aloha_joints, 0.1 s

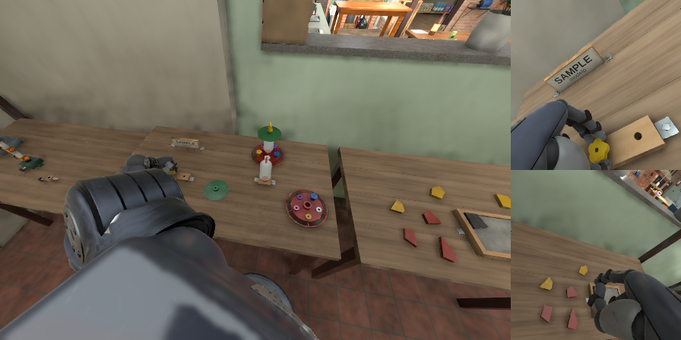R joints 76 55 -46 110 65 -97 43, 543 -278 1241, 0 0 -100, 100 0 0, 0, tips 33 78 94, 29 110 122, 5 40 64, -10 38 58, -22 37 54. L joints -33 29 53 85 50 -50 -12, 219 692 833, 1 0 -100, -78 -63 0, 22, tips 15 -29 124, 24 -65 125, 6 -67 125, -10 -40 63, -21 -39 56. Torso joints 801. Base. Head 41 52. Camera 107 50 1506, 46 41 -79, 66 -75 0
[-0.569, 0.513, 0.931, 1.484, 0.874, -0.878, -0.203, 0.23, 0.015, -0.029, 0.124, 0.024, -0.065, 0.125, 0.006, -0.067, 0.125, -0.010, -0.040, 0.063, -0.021, -0.039, 0.056, 1.325, 0.967, -0.806, 1.927, 1.130, -1.701, 0.743, 0.00, 0.033, 0.078, 0.094, 0.029, 0.110, 0.122, 0.005, 0.040, 0.064, -0.010, 0.038, 0.058, -0.022, 0.037, 0.054, 0.801, 0.000, 0.000, 0.000, 0.719, 0.906]

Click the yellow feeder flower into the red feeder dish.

[-0.580, 0.517, 0.943, 1.506, 0.874, -0.896, -0.189, 0.08, 0.017, -0.046, 0.119, 0.023, -0.056, 0.123, 0.006, -0.057, 0.122, -0.010, -0.040, 0.060, -0.020, -0.040, 0.054, 1.325, 0.967, -0.806, 1.927, 1.130, -1.700, 0.743, 0.00, 0.033, 0.078, 0.094, 0.029, 0.110, 0.121, 0.005, 0.040, 0.064, -0.010, 0.038, 0.058, -0.022, 0.037, 0.055, 0.801, 0.000, 0.000, 0.000, 0.717, 0.906]
